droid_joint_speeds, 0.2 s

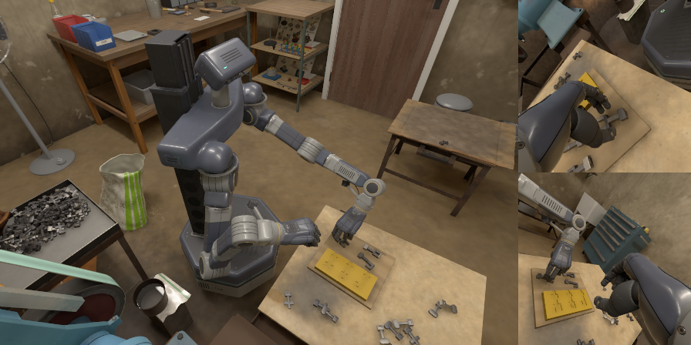R joints 84 36 -33 126 82 -94 -21, 387 -302 710, 42 22 -88, 79 40 47, 10, tips 15 29 125, 15 65 126, 6 43 74, -10 40 66, -21 39 60. L joints -16 69 -43 25 73 -91 -97, 517 -98 491, 3 4 -100, 63 78 5, 33, tips 15 -23 125, 24 -71 125, 6 -70 125, -10 -40 66, -21 -39 59. Torso joints 205. Base. Camera 362 -805 1424, -18 72 -67, 97 23 -2

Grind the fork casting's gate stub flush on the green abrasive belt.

[0.00, 0.00, 0.00, 0.00, 0.00, 0.00, 0.00, 0.89, 0.000, 0.000, 0.000, 0.000, 0.000, 0.000, 0.000, 0.000, 0.000, 0.000, 0.000, 0.000, 0.000, 0.000, 0.000, -0.21, 0.15, -0.01, -0.47, 0.02, -0.10, -0.56, 0.66, 0.000, 0.000, 0.000, 0.000, 0.000, 0.000, 0.000, 0.000, 0.000, 0.000, 0.000, 0.000, 0.001, 0.001, 0.007, 0.000, 0.000, 0.000, 0.00]
